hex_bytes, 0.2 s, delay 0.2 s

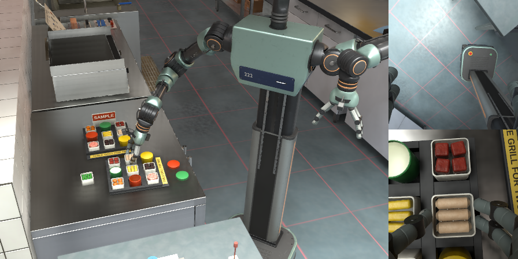R -264 1177 1575, -37 93 -9, -24 0 97, 47, tips 0 -32 146, 12 32 147, -12 32 147. L 495 784 1232, 0 100 0, -88 0 47, 126, tips 0 75 145, 12 -74 147, -12 -74 147. Base. Camera 1226, 1 55 84, 100 -2 0

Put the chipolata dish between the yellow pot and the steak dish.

7F7805816800800800BF5800800800800800800800800800800800800800800800000800800800800800800800800800800800800
